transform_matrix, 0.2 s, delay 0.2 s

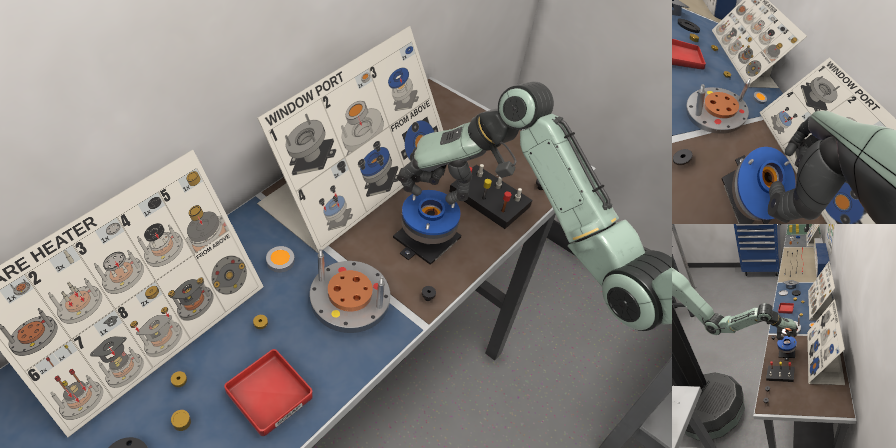R 702 93 1005, 0 0 -100, 74 68 0, 28, tips 21 23 138, 21 87 135, 8 53 87, -13 48 78. Camera 90 686 1899, 55 -34 -76, -53 -85 0
matrix: -0.677 0.736 -0.001 0.702 0.736 0.677 -0.001 0.093 0.000 -0.001 -1.000 1.005; gripper: 0.028; thumb: 0.021 0.023 0.138; index: 0.021 0.087 0.135; middle: 0.008 0.053 0.087; ring: -0.013 0.048 0.078

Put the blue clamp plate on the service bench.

matrix: -0.677 0.736 -0.001 0.701 0.736 0.677 -0.001 0.093 0.000 -0.001 -1.000 0.993; gripper: 0.034; thumb: 0.021 0.019 0.134; index: 0.021 0.093 0.136; middle: 0.008 0.053 0.089; ring: -0.013 0.048 0.079
